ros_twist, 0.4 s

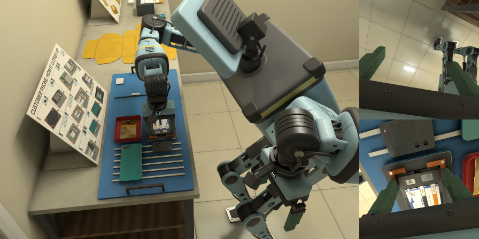R 438 -80 857, 0 0 -100, 98 -18 0, 75. L 279 425 1066, 0 0 -100, 0 -100 0, 110. Base. Camera 557 736 1662, -17 -72 -68, -96 27 -4

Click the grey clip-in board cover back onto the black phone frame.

right_twist: {linear: {x: 0.002, y: -0.001, z: 0.010}, angular: {x: 0.00, y: 0.00, z: 0.00}}
right_gripper: {position: 0.075}
left_twist: {linear: {x: 0.000, y: 0.000, z: 0.000}, angular: {x: 0.00, y: 0.00, z: 0.00}}
left_gripper: {position: 0.110}
cmd_vel: {linear: {x: 0.000, y: 0.000}, angular: {z: 0.000}}
